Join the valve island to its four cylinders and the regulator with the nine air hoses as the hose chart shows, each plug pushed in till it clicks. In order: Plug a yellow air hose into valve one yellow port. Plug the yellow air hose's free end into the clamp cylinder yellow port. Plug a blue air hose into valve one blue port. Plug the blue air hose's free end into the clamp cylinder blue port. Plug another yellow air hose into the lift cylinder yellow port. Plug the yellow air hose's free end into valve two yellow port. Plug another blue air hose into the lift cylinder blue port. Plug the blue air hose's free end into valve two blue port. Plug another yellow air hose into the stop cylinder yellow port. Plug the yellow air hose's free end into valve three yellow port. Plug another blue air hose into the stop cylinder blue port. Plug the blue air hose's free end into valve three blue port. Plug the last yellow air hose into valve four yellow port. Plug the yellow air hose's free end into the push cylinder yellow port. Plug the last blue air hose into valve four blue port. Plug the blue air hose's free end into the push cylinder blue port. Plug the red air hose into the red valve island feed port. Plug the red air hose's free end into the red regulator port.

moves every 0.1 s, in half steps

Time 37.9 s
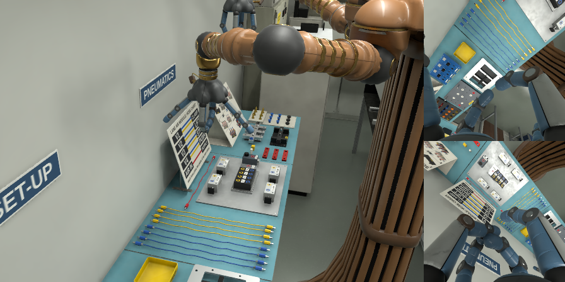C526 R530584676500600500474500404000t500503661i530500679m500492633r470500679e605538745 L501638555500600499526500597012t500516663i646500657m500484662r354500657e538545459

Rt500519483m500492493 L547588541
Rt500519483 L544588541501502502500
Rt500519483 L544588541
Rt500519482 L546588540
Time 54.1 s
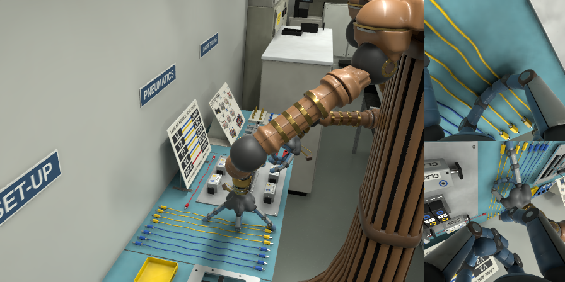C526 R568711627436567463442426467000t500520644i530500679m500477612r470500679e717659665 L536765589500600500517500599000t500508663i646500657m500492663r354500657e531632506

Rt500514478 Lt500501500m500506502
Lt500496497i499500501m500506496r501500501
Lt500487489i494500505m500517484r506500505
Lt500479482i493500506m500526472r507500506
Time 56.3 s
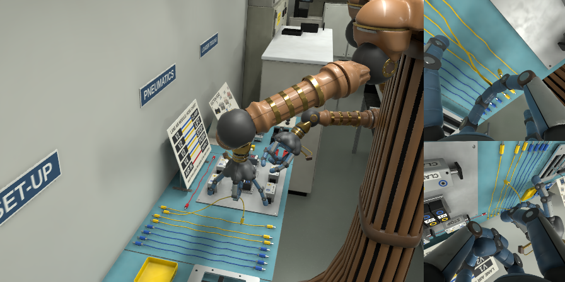C526 R568711627436567463442426467000t500520645i530500679m500477612r470500679e717659665 L532725589500600500530500596000t500507664i616500677m500493663r384500677e520606498

R501500497 L485396502500514500500e482432490
R485508483500504500500 L480404503500514500500
R466518467500508500500 L476412503499514498500
R447528453500512500500 L469416503499516498500
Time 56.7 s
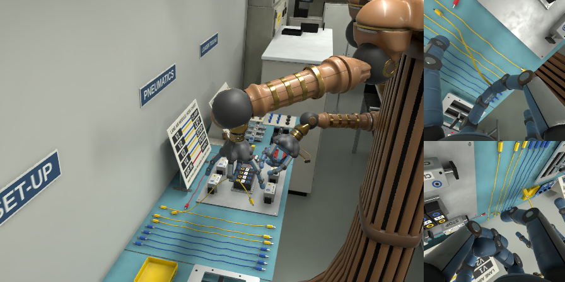C526 R564714623435567465441426469000t500520645i530500679m500477611r470500679e714662662 L528703590500600500539500592000t500507664i615500677m500493663r384500677e516591495

R435532444501514502500 L464420503499518498500
R430536440501516502500 L465430505499516498500
R429542438500516500500 L473440505500512500500
R429552446500512500500 L483452503500508500500
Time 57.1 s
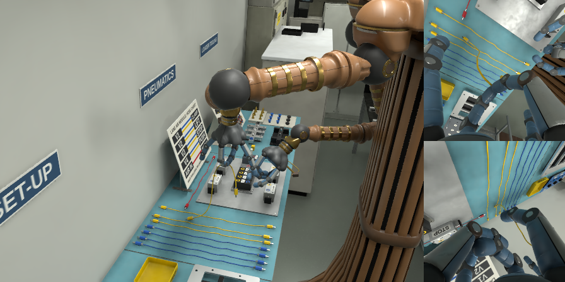C526 R548722611431567472438425476000t500520645i530500679m500477612r470500679e700671650 L520688591500600500550500587000t500507664i615500677m500493663r384500677e515578495

R431560453500510500500 L489460502500506500500
R440566464 L495464503
R450568477 L499464503498502501500
R461560487 L503466501
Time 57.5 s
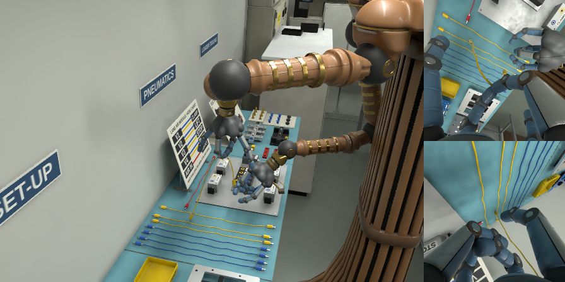C526 R534736603430567476437426478000t500520646i530500679m500477611r470500679e685677645 L518680591500600500553500585000t500507664i615500677m500493663r384500677e515572494

R471546492500500500500 L504468502e502490492
R486526497 L504478502e501496494
R499508498
R503498501 L503498501
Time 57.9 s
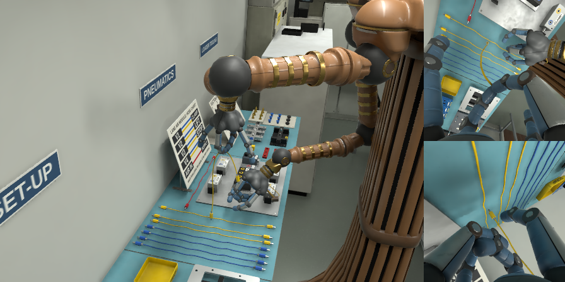C526 R530743601430567476437426478000t500520644i530500679m500477612r470500679e679678645 L518676591500600500553500585000t500507664i615500677m500493663r384500677e515570493

hold
hold
hold
L502500503
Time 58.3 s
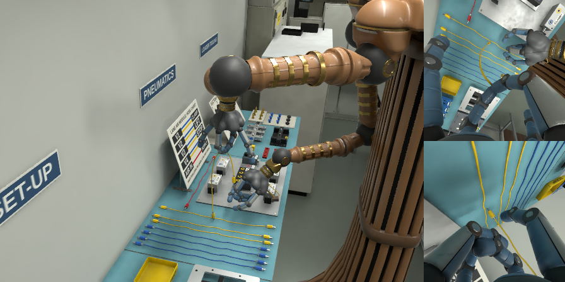C526 R530743601430567476437426478000t500520646i530500679m500477611r470500679e679678645 L518676591500600500553500585000t500507664i615500677m500493663r384500677e515570493

R502500503 L503500505
hold
hold
R503498501
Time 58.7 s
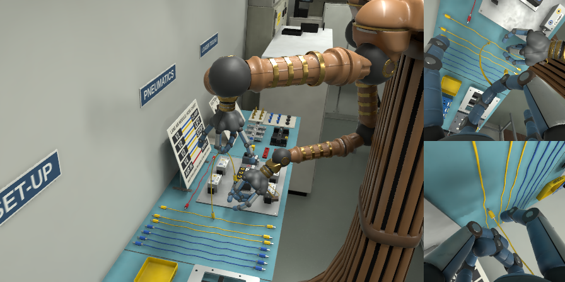C526 R530743602430567476437426478000t500520644i530500679m500477611r470500679e679678645 L518676591500600500553500585000t500507664i615500677m500493663r384500677e515571494

hold
hold
hold
hold
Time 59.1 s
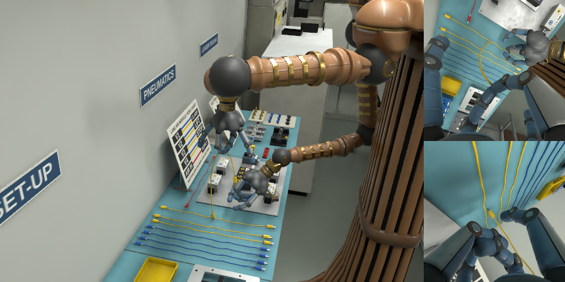C526 R530743602430567476437426478000t500520645i530500679m500477611r470500679e679678645 L518676591500600500553500585000t500507664i615500677m500493663r384500677e515570494

hold
hold
hold
hold
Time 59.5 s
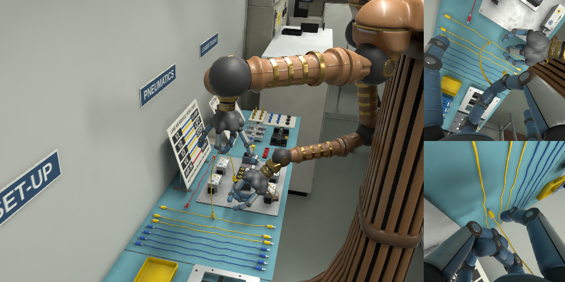C526 R530743602430567476437426478000t500520644i530500679m500477611r470500679e679678645 L518676591500600500553500585000t500507664i615500677m500493663r384500677e515570494

hold
hold
hold
hold
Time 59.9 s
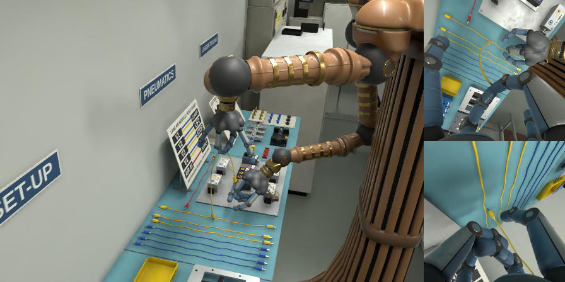C526 R530743602430567476437426478000t500520645i530500679m500477611r470500679e679678645 L518676591500600500553500585000t500507664i615500677m500493663r384500677e515570494

hold
hold
hold
hold
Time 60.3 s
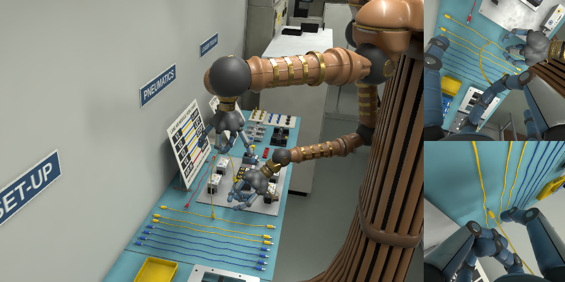C526 R530743602430567476437426478000t500520645i530500679m500477611r470500679e679678645 L518676591500600500553500585000t500507664i615500677m500493663r384500677e515570494

hold
hold
hold
hold
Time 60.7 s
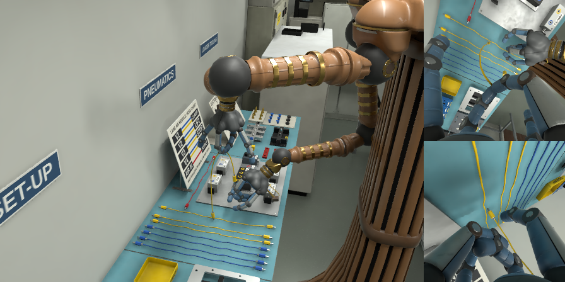C526 R530743602430567476437426478000t500520644i530500679m500477611r470500679e679678645 L518676591500600500553500585000t500507664i615500677m500493663r384500677e515570494

hold
hold
hold
hold
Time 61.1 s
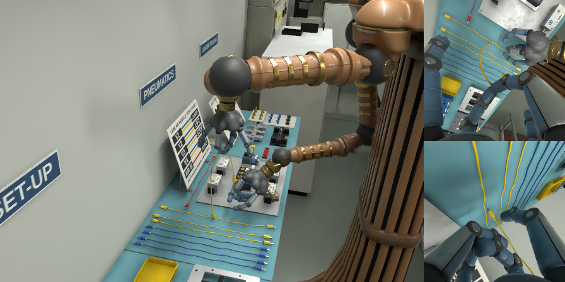C526 R530743602430567476437426478000t500520646i530500679m500477611r470500679e679678645 L518676591500600500553500585000t500507664i615500677m500493663r384500677e515570494

hold
hold
hold
hold
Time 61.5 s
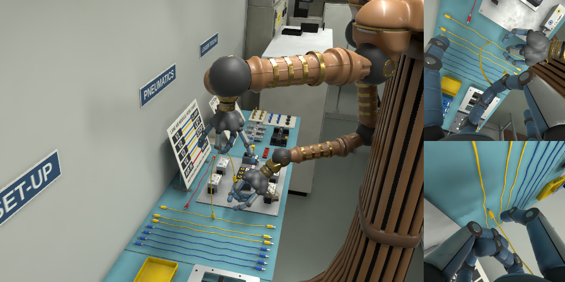C526 R530743602430567476437426478000t500520644i530500679m500477611r470500679e679678645 L518676591500600500553500585000t500507664i615500677m500493663r384500677e515570494

hold
hold
Rt500514477
hold
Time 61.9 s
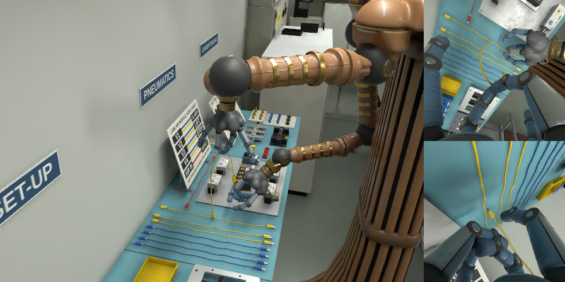C526 R530743602430567476437426478000t500520645i530500679m500477611r470500679e679678645 L518676591500600500553500585000t500507664i615500677m500493663r384500677e515570494

hold
hold
hold
hold
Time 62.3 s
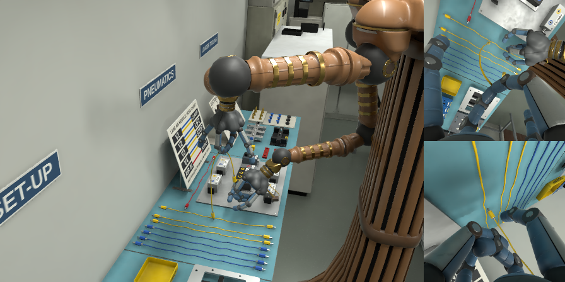C526 R530743602430567476437426478000t500520644i530500679m500477611r470500679e679678645 L518676591500600500553500585000t500507664i615500677m500493663r384500677e515570494

hold
hold
hold
hold
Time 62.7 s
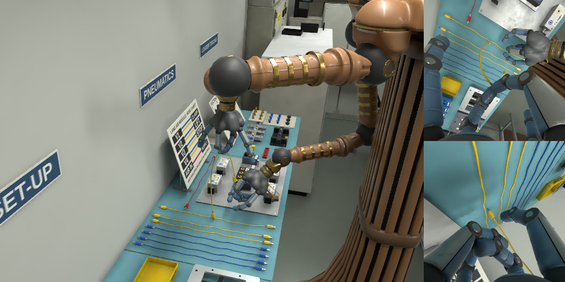C526 R530743602430567476437426478000t500520645i530500679m500477611r470500679e679678645 L518676591500600500553500585000t500507664i615500677m500493663r384500677e515570494

hold
R482510502497500499500 L500496507
R462524503495500496500 L497496514
R448534507494500494500 L494496518
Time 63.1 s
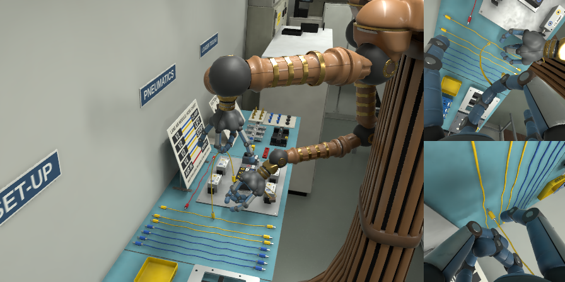C526 R526746602430567475436426480000t500520644i530500679m500477611r470500679e674680645 L518676592500600500553500585000t500507664i615500677m500493663r384500677e514570495

R443536507494500494500 L495496519
R448530504495500496500 L496496517
R458524500496500498500 L498496513
R466518495 L503496508
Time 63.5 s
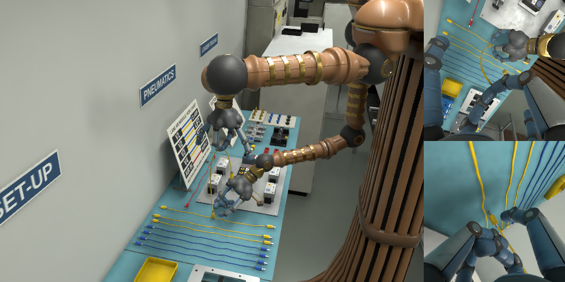C526 R514753602432568472434427482000t500520645i530500679m500477611r470500679e661681646 L516675596500600500553500585000t500507664i615500677m500493663r384500677e513571498

R470512490499500498500
R484506493
R494500499
hold
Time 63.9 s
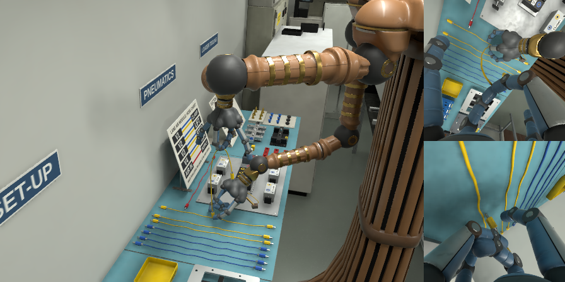C526 R509755601433569472433428483000t500520645i530500679m500477611r470500679e655682645 L516675596500600500553500585000t500507664i615500677m500493663r384500677e513570498

hold
hold
L503498501
hold
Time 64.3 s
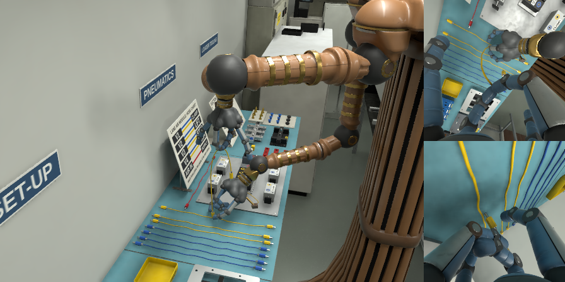C526 R509755601433569472433428483000t500520644i530500679m500477611r470500679e655682645 L516675596500600500553500585000t500507664i615500677m500493663r384500677e513570498

hold
hold
hold
hold
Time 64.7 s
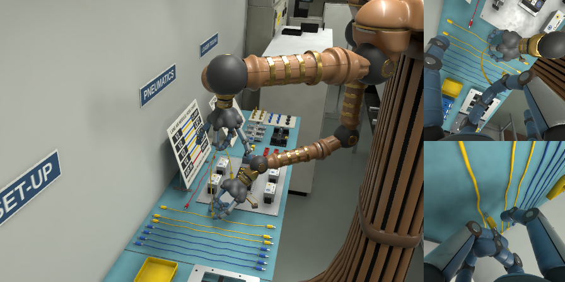C526 R509755601433569472433428483000t500520646i530500679m500477610r470500679e655682645 L516675596500600500553500585000t500507664i615500677m500493663r384500677e513570498

hold
hold
Ri492500500r508500500
hold
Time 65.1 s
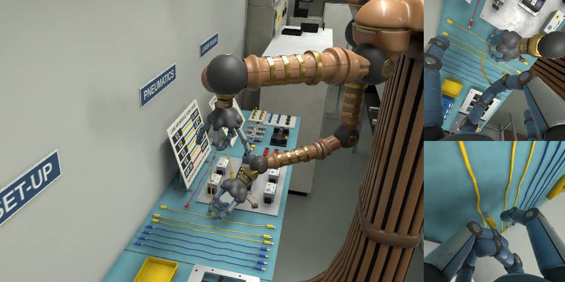C526 R509755601433569472433428483000t500520644i528500679m500477611r472500679e655682645 L516675596500600500553500585000t500507664i615500677m500493663r384500677e513570498

Ri492500500r508500500
Ri492500500r508500500
Ri492500499r508500499
Ri490500498r510500498
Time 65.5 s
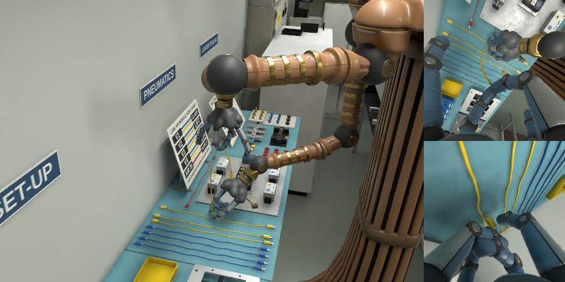C526 R509755601433569472433428483000t500520645i518500679m500477611r482500679e655682645 L516675596500600500553500585000t500507664i615500677m500493663r384500677e513570498

Ri488500496r512500496
Ri488500495r512500495
Ri486500494r514500494
Rt500514479i486500493r514500493
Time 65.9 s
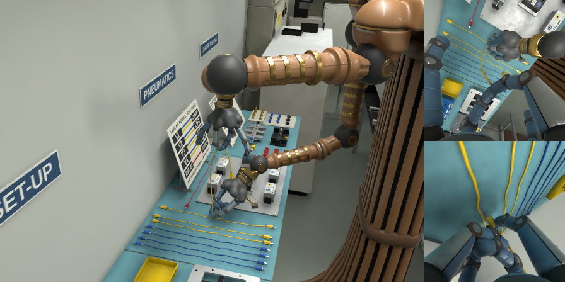C526 R509755601433569472433428483000t500520643i514500679m500477611r486500680e655682645 L516675596500600500553500585000t500507664i615500677m500493663r384500677e513570498

hold
Rt500514479
hold
hold
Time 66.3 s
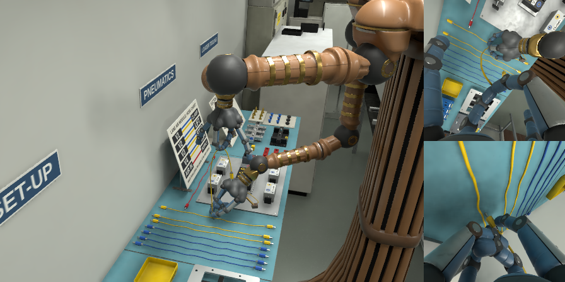C526 R509755601433569472433428483000t500520646i514500680m500477611r486500680e655682645 L516675596500600500553500585000t500507664i615500677m500493663r384500677e513570498

hold
hold
hold
hold
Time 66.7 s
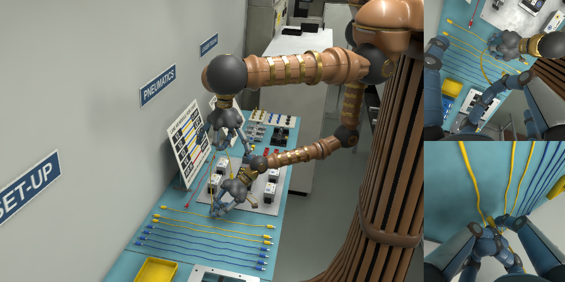C526 R509755601433569472433428483000t500521644i514500680m500478611r486500680e655682645 L516675596500600500553500585000t500507664i615500677m500493663r384500677e513570498

hold
hold
Ri492500496r509500496
Rt500514476i482500489r518500489
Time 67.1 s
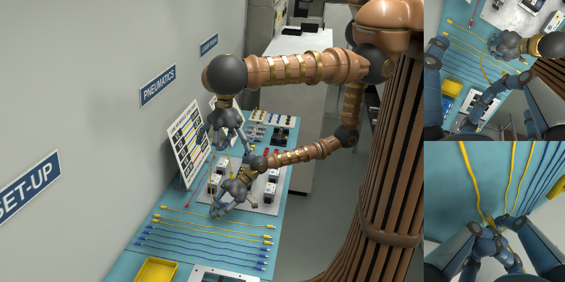C526 R509755601433569472433428483000t500520645i514501680m500477611r486500680e655682645 L516675596500600500553500585000t500507664i615500677m500493663r384500677e513570498

Rt500514477
Rt500513480
Rr517499490
Ri483499490
Rt500514479
hold
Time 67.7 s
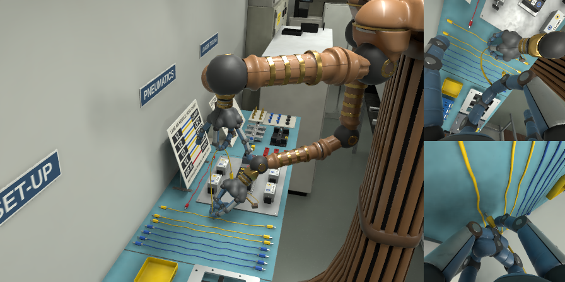C526 R509755601433569472433428483000t500520646i513500679m500477611r486500680e655682645 L516675596500600500553500585000t500507664i615500677m500493663r384500677e513570498

hold
R503474501 L504482502
R504448502 L504462502502500499500
R508428509 L508442509506500499500
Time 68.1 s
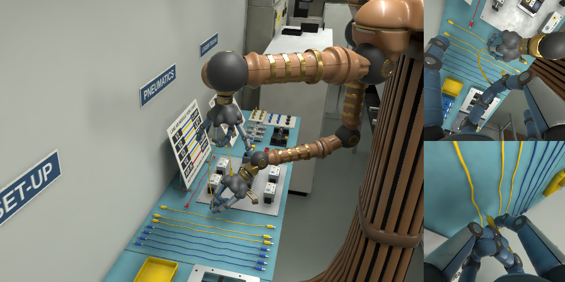C526 R509748601433569472433428483000t500521645i513500679m500478611r486500680e657682645 L516670596501600501553499585000t500507664i615500677m500493663r384500677e514568497

R511420517 L511428517512502497500
R512408523 L514414522518502496500
R515402528 L516408525520502495500
R523404540501498502500 L520408537522502493500
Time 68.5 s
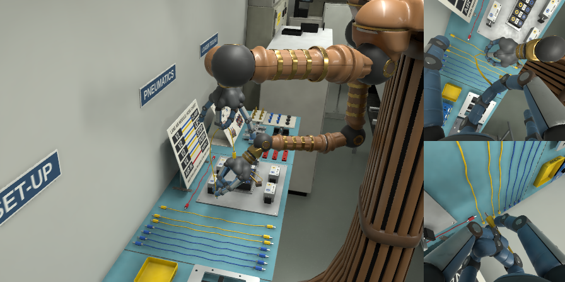C526 R512728606433569472433428482000t500521645i513500679m500478611r486499680e662681646 L519651601503599514554486583000t500507664i615500677m500493663r384500677e516562490

R527412554499494503500 L526414550522502493500
R536430569498488504500 L533432564520502495500
R542448582499484506500 L540452579518502496500
R548472593500482507500 L543472589516502495500
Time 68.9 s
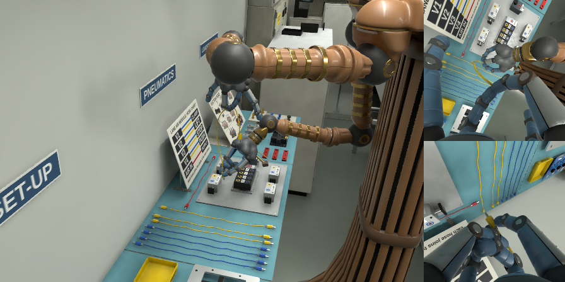C526 R521714622434566466438425477000t500521645i513500679m500478611r486499680e670680646 L526638616507596528554472579000t500507664i615500677m500493663r384500677e516561492

R550488599500480507500 L546486589511502495500
R551498600498478508500 L546494589511500498500
R550500599499478510500 L546498589511500498500
R551500598499478510500 L548498588511500498500
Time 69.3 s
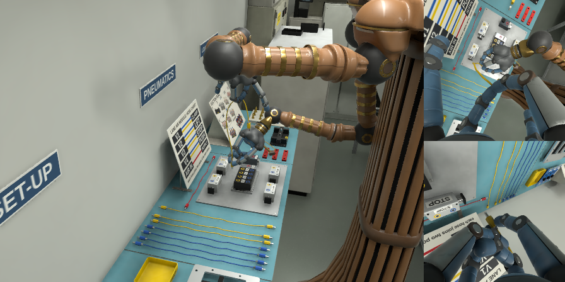C526 R531713642436562455447422468000t500521644i513500679m500478611r486499680e677679647 L536637636510593535554466577000t500507664i615500677m500493663r384500677e511563507

R551504598498478508500 L545500587511502498500
R548518593498478508500 L542514582508502497500
R542536582498480508500 L536532574506500499500
R523560552499488506500 L521558546
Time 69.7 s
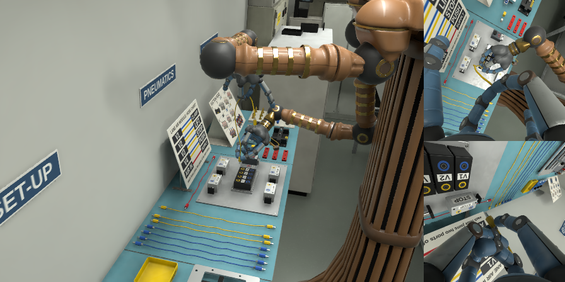C526 R541718661439557445457418462000t500521646i513500679m500477611r486499680e676679649 L544642653511592539554462575000t500507664i615500677m500493663r384500677e508568525

R505576520499494503500 L506576513501500502500
R497574499 L496574493498500501500e501552502
R496564490 L494564487498500501500e502540499
R496550490 L497550488498500501500e502528499
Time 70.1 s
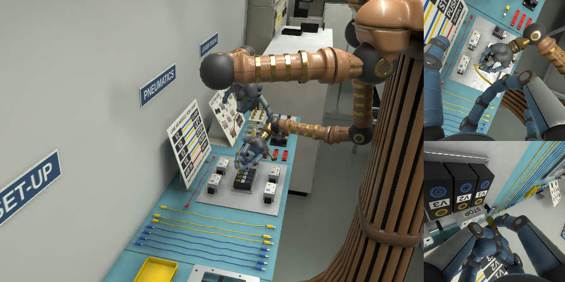C526 R540734661440556444459417461000t500521644i513500679m500478611r486499680e673680649 L543657653511592537554463575000t500507664i615500677m500493663r384500677e508577528

R499536494 L497536492
R499520498 L501520497
R502506499502500499500
L503500498499500503500
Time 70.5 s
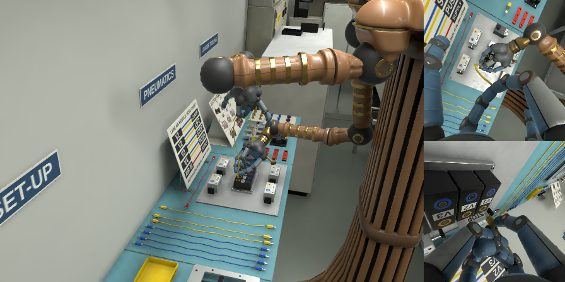C526 R540738661440557444458418461000t500521646i513500679m500477610r486499680e672680649 L543661653511592537554463576000t500507664i615500677m500493663r384500677e509580528

L502498496
R502498499
hold
hold
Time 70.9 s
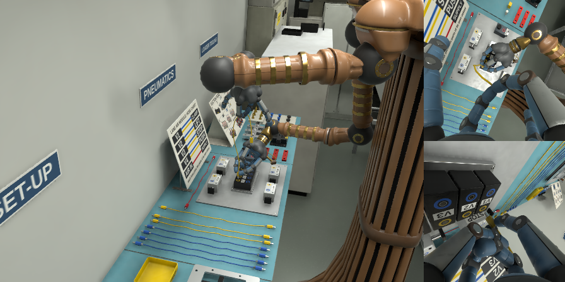C526 R540738661440557444458418461000t500521645i513500679m500478611r486499680e672680649 L543661653510592537555464576000t500507664i615500677m500493663r384500677e509579528

R501498497 L502498496
L501498494
R502498496
hold
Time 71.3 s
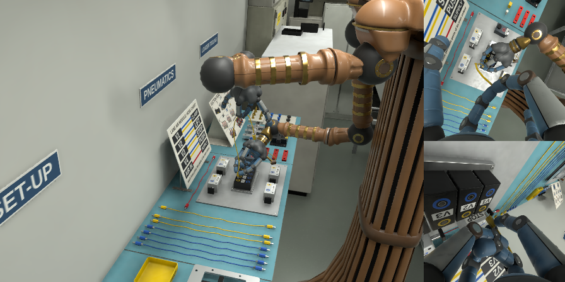C526 R540738660440557444458418461000t500521645i513500679m500477611r486499680e672680649 L542661652510592537555464576000t500507664i615500677m500493663r384500677e509579527

hold
hold
hold
hold
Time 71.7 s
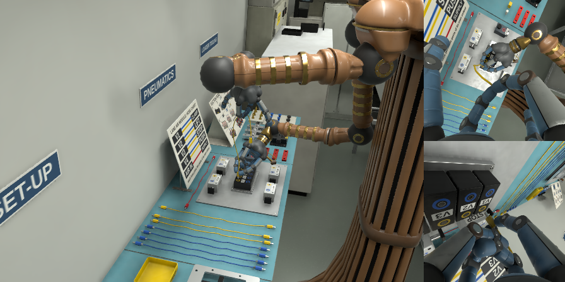C526 R540738660440557444458418461000t500521645i513500679m500477611r486499680e672680649 L542661652510592537555464576000t500507664i615500677m500493663r384500677e509579527

hold
hold
hold
R502502499499500503500 L503502498
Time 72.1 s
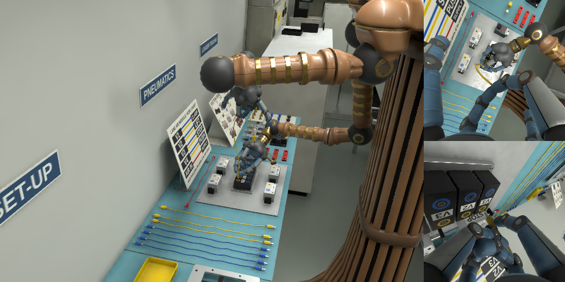C526 R540738660440557444458418461000t500521644i513500679m500478611r486499680e672680649 L542661652510592537555464576000t500507664i615500677m500493663r384500677e509579527

R503506498 L503506498
R504508500499500503500 L502508499
R502506499 L502506499
R502504499 L503504498
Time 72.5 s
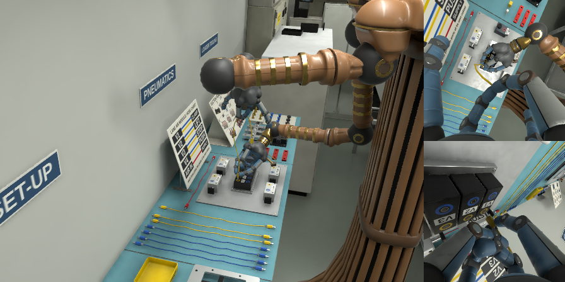C526 R540740660439556444460417461000t500521646i513500679m500477610r486499680e672680649 L542663652510592537555464576000t500507664i615500677m500493663r384500677e509580528

R501504497 L503504498
R502506499 L502506496
R502508499 L501508497
R502510499 L502510499
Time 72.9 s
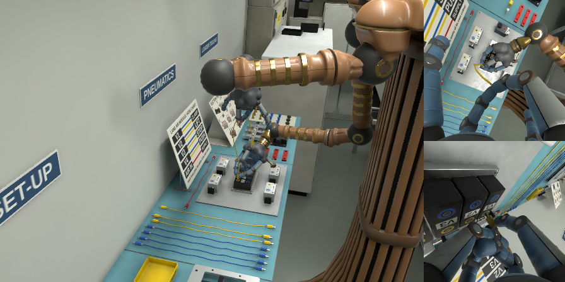C526 R540741660439556444460417461000t500521644i513500679m500478611r486500680e672680649 L542664652510592537555464576000t500507664i615500677m500493663r384500677e509581527

R502510499 L503510498
R504512500 L503510498
R504514500 L502508499
R503516498
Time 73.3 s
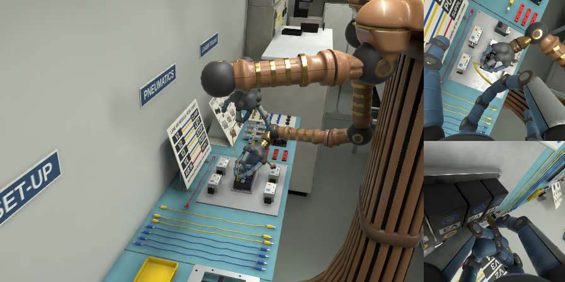C526 R540743661439555444460417461000t500521646i513503679m500477610r486503680e671680649 L542667652510592537555464576000t500507664i615500677m500493663r384500677e509583528

R503518498
R504516500
R503514501
R502510499
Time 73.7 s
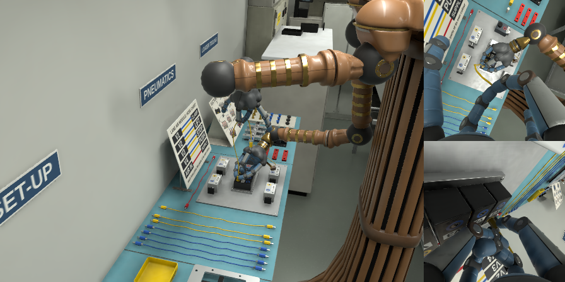C526 R540745661439555444460417461000t500521645i513505679m500477611r487504679e671680649 L543667652510592537555464576000t500507664i615500677m500493663r384500677e509583528

hold
hold
hold
hold
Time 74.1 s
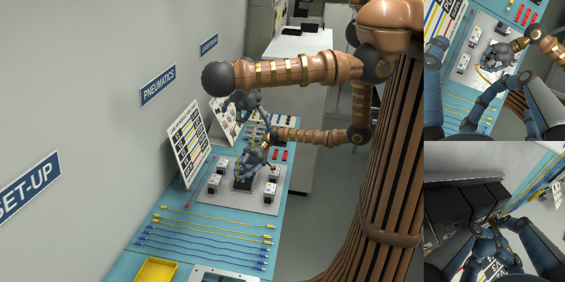C526 R540745661439555444460417461000t500521645i513505679m500477610r487504679e671680649 L543667652510592537555464576000t500507664i615500677m500493663r384500677e509583528

hold
hold
hold
Rt500513481i508500501r492500501
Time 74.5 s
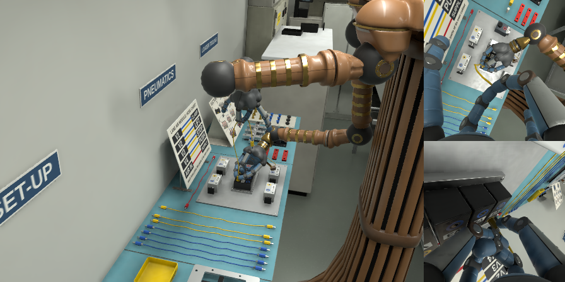C526 R540745661439555444460417461000t500521645i514505679m500477610r487505679e671680649 L542667652510592537555464576000t500507664i615500677m500493663r384500677e509583528

Rt500513480
Rt500513478i508500501m500497503r492500501
Rt500516473i508500500m500497503r492500500
Rt500516475i508499500r492499500
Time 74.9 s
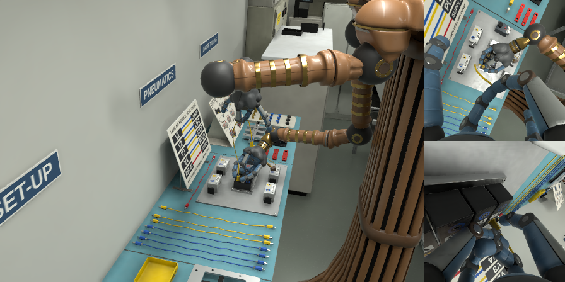C526 R540746661439556444460417461000t500521643i523505679m500478610r477504679e671680649 L542667652510592537555464576000t500507664i615500677m500493663r384500677e509583528

Rt500516476i508497499r492498499
Rt500513480i505497500m500496502r495497500
Rt500513481i503497500r497497500
Ri501498500r499498500
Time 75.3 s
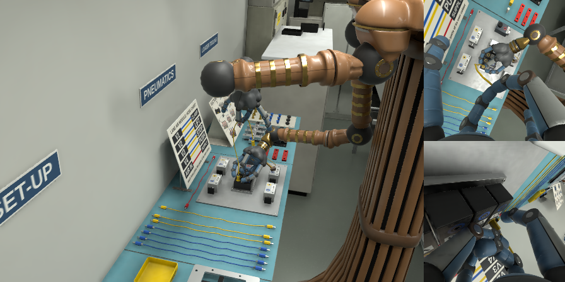C526 R540746661439556444460417461000t500521645i529501679m500478610r471501679e671680649 L542667652510592537555464576000t500507664i615500677m500493663r384500677e509583528

Rt500513481
Rt500513481
hold
hold
